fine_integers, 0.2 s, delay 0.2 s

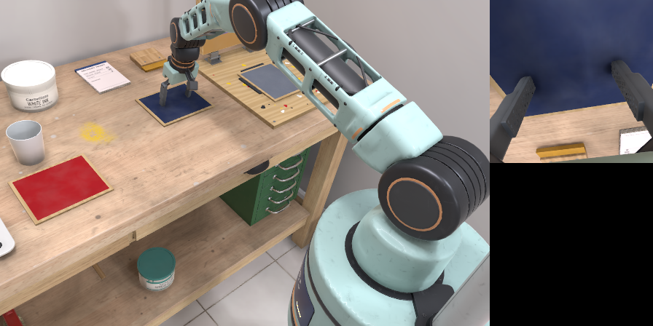R 515 -589 19, 15 -15 -98, 71 70 0, 79. Camera 337 471 755, -4 -74 -67, -99 -6 12
51511,-58911,1882,11318,27138,-1213,7875

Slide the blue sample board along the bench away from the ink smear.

51522,-58662,3025,11348,27184,-1250,8000
